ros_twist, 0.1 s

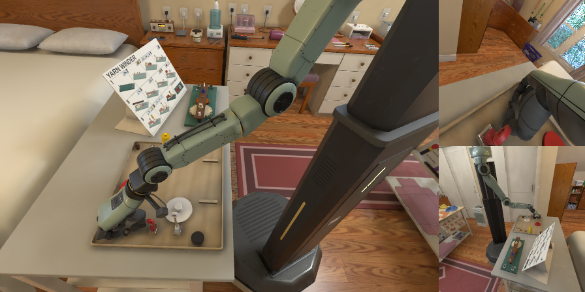R 57 626 4, 0 0 -100, 5 100 0, 12, tips 22 34 129, 24 78 130, 8 52 90, -13 48 80. Base. Camera -282 526 630, 62 -35 -70, -45 -89 5

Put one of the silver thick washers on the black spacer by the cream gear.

twist: {linear: {x: 0.000, y: 0.000, z: 0.000}, angular: {x: 0.00, y: 0.00, z: 0.00}}
gripper: {position: 0.007}
thumb: {thumb_x: 0.000, thumb_y: 0.040, thumb_z: 0.000}
index: {index_x: 0.000, index_y: -0.030, index_z: 0.000}
middle: {middle_x: 0.000, middle_y: 0.000, middle_z: 0.000}
ring: {ring_x: 0.000, ring_y: 0.000, ring_z: 0.000}
cmd_vel: {linear: {x: 0.000, y: 0.000}, angular: {z: 0.00}}
